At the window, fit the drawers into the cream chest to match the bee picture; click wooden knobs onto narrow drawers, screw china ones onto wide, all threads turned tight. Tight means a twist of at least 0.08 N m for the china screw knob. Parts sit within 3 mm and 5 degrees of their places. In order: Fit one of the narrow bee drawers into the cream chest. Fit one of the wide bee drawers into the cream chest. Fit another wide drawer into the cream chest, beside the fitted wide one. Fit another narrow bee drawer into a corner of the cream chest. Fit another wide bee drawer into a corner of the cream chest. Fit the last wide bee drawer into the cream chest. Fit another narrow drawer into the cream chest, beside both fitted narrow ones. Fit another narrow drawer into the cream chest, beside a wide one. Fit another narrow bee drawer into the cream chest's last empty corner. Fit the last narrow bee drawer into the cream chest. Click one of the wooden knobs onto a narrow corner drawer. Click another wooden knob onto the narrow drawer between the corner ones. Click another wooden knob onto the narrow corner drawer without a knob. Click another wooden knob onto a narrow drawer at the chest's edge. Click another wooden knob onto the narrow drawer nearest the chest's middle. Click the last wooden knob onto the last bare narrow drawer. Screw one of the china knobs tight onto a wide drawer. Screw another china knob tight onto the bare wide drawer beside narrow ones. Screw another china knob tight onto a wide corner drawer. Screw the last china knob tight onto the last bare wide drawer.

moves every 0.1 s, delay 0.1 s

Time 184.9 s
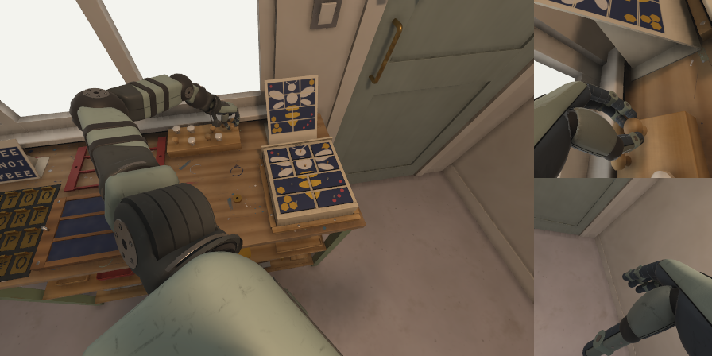C558 R625588233500600500573500569081t513490603i518589604m503590605r489590602e555507229 L464652406501600501427501431015t513475604i521448605m506447604r492466552e417576334 E547558

L530470474t502485495i497510497m499506498r500500498
L542488467t502487496i498509497m500506498r500500498
L546497465r500499498
L547499465t502488496m500505498
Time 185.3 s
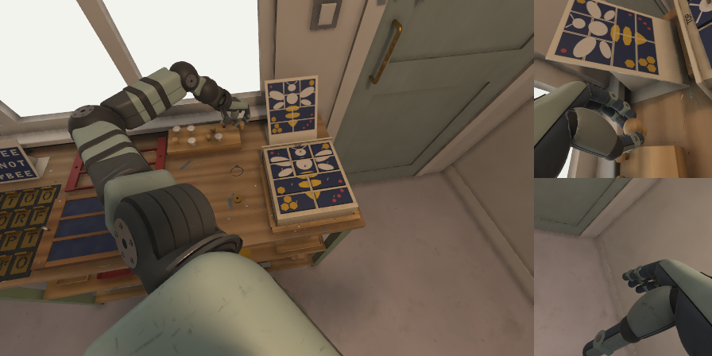C558 R625588234500600500573500569081t513490603i518589604m503590605r489590602e556507230 L477642395500600501427500431015t513475604i520447606m505447604r492466549e413582330 E547558

L547499465i498509497r500499499
L546499465r500499499
L545499465500501499500t501485496i498510497m500506498
L540502468t502482494i498511496m500507497
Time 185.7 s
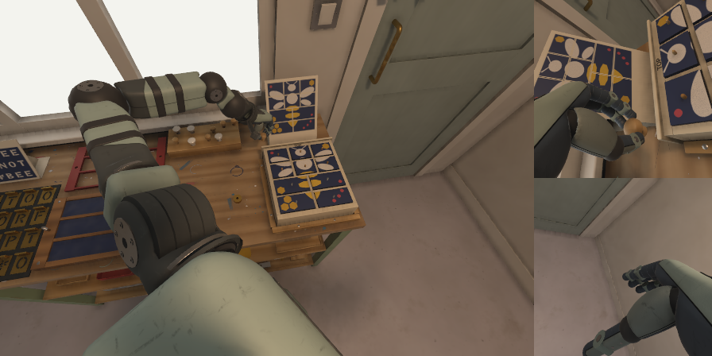C558 R625588234500600500573500569081t513490603i518589604m503590605r489590602e556507230 L496642381499600500427500431015t513475604i520448605m505447604r492465548e418572335 E547558

L530510476r500499499
L518513485
L507508493t502483494m500506498
hold
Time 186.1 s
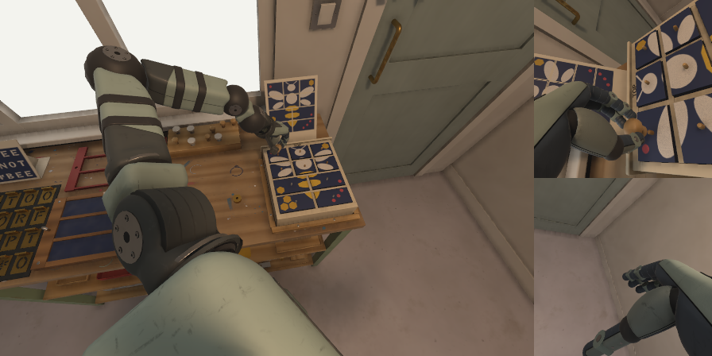C558 R625589234500600500573500569081t513490603i518589604m503590605r489590602e555507230 L507646372500600500427500432015t513475604i520448605m505447604r492464547e430560342 E547558

L499499499
Lt501484495
hold
hold
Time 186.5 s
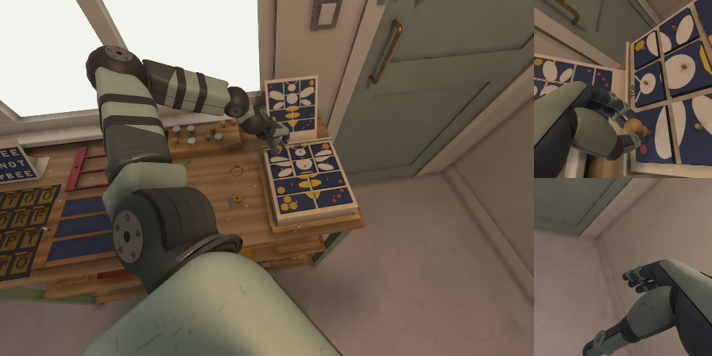C558 R625588234500600500573500569081t513490603i518589604m503590605r489590602e555507230 L507646372500600500427500432015t513475604i520448605m505447604r492464547e431561342 E547558

hold
L499499500t501485496i499510497m500505498
hold
Lt501486496
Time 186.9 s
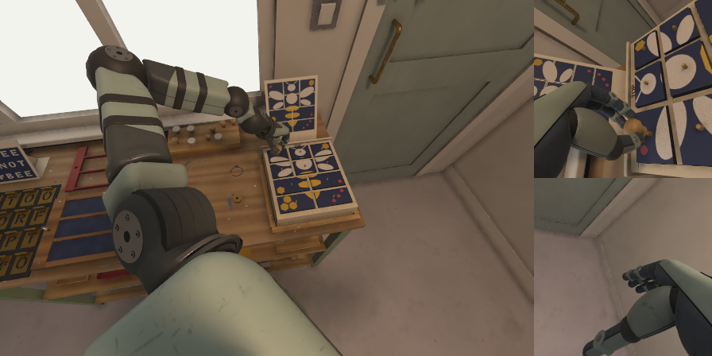C558 R625588234500600500573500569081t513490603i518589604m503590605r489590602e555507230 L507646373500600500427500432015t513475604i520448605m505447604r492464547e430561342 E547558

Li498509497
Lt502488496i498508497m501504499
Lt502489497m501503499
L500501499i498507498
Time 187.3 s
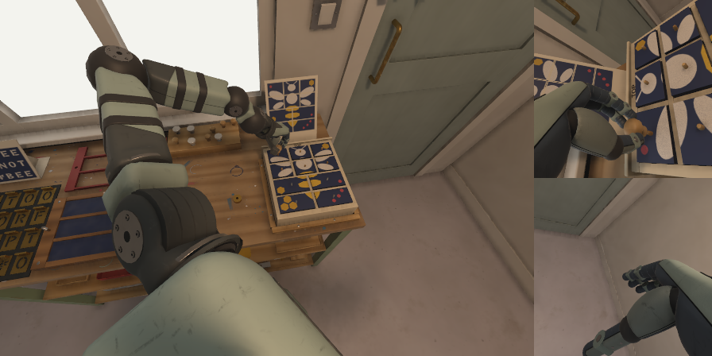C558 R625588234500600500573500569081t513490603i518589604m503590605r489590602e555507230 L507646373500600500427500432015t513476604i520448605m505447605r492464547e430561342 E547558

L500503500499500499500t501488497i498508498m500504499
L500505500498500499500t501487496i498509497
L500504500
L500503499
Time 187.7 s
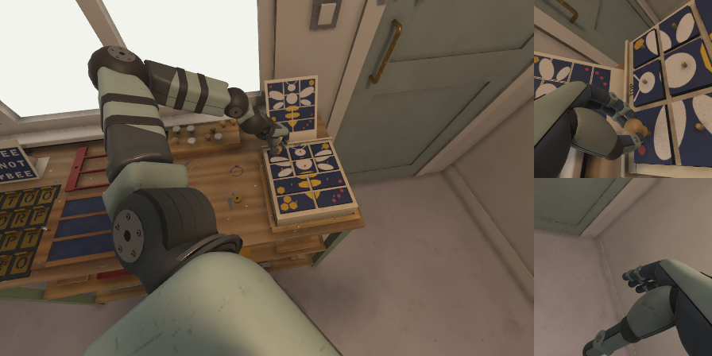C558 R625588234500600500573500569081t513490603i518589604m503590605r489590602e555507230 L507648373501600498427500432016t513476604i520448606m505447605r492464547e431561342 E547558

L500503499t502488496i499508497
L500503498
L500503499
L499504499t502486496i498509497m500505498
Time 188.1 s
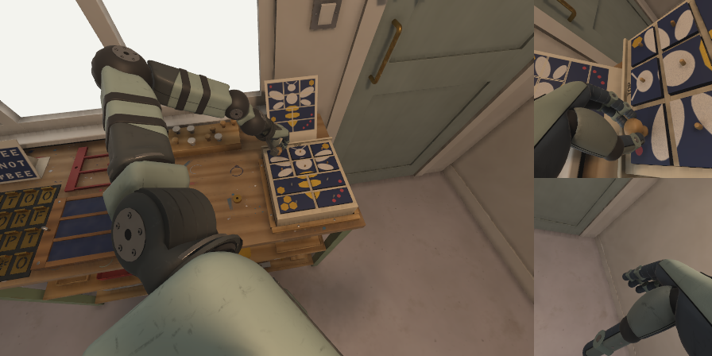C558 R625588234500600500573500569081t513490603i518589604m503590605r489590602e555507230 L508650373501600498427500432016t513476604i520448605m505447605r492464547e432561343 E547558

L499504499t502484495i498510496m500506497
L500503498t502483495i498511496
L500502498
L500503498t502481494
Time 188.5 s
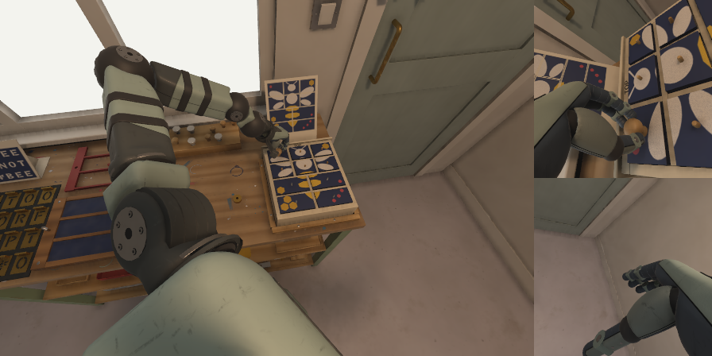C558 R625588234500600500573500569081t513490603i518589604m503590605r489590602e555507230 L507651373501600498427500432015t513476604i520448605m506448604r492464547e433561343 E547558

L499504499
L499504499
L499505499
L499506499t503482494
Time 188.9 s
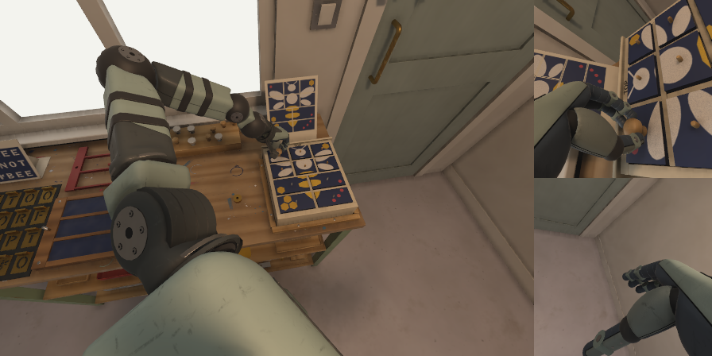C558 R625588234500600500573500569081t513490603i518589604m503590605r489590602e556507230 L508652374501600499427500432015t513476604i521449605m506448604r492464547e434561344 E547558

hold
hold
hold
L499503499t501491498i499505499m500503500
L499502499t500499500i500499500m500500501
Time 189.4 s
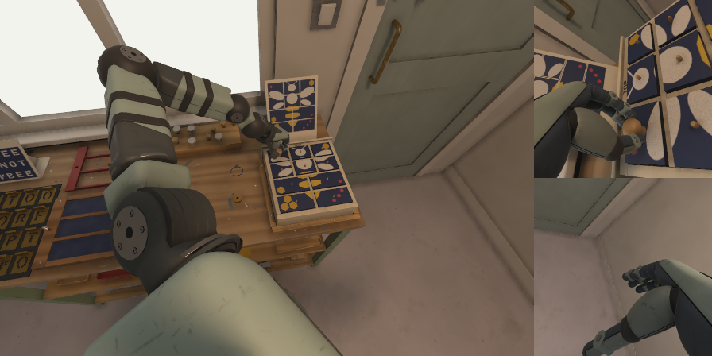C558 R625588234500600500573500569081t513490603i518589604m503590605r489590602e556507230 L508652374502600499427500432015t513476604i520449605m506448604r492464547e434561344 E547558

L499501499t500501500m500499500
Li500499500
L499499498t501500500i500499500m500499499
L498496498t500501500i500498500m500498500
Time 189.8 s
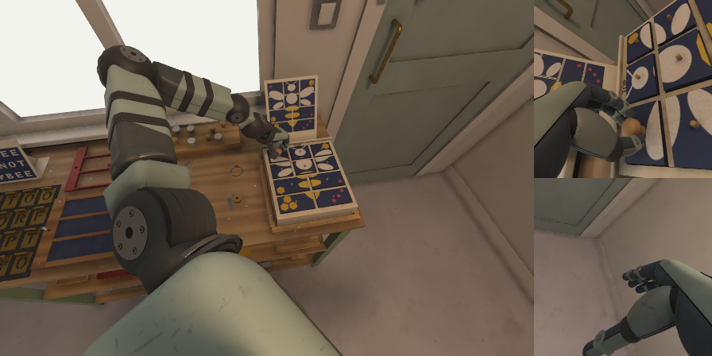C558 R625588234500600500573500569081t513490603i518589604m503590605r489590602e555507230 L507653373501600498427499432019t512478604i521447605m506446604r492464547e434561344 E547558

L495484500500499500500t500505500i500493500m500494500r500500501
L489474503500497500500i500492500m500494501r500501504
L474478509500495500500t500503500i499494500r500503505
L459490514501492500500r500502506
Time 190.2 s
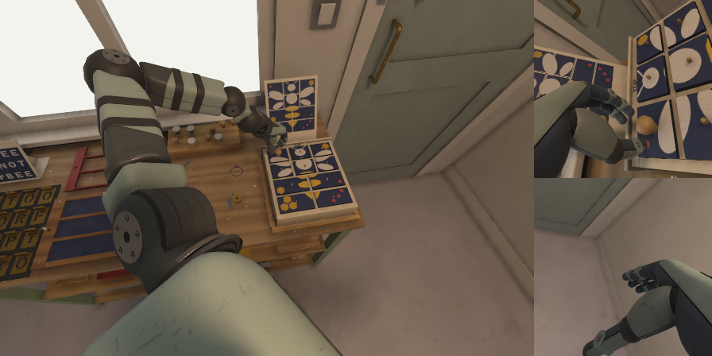C558 R625588234500600500573500569081t513490603i518589604m503590605r489590602e555507230 L504646375501600498429500430029t512482604i521440605m506441605r492464549e429562341 E547558

L451499516500491500500e459561469
L449501516500490501500m500499500r500500503
L447501517500488502500r500500502
L449500517501487502500
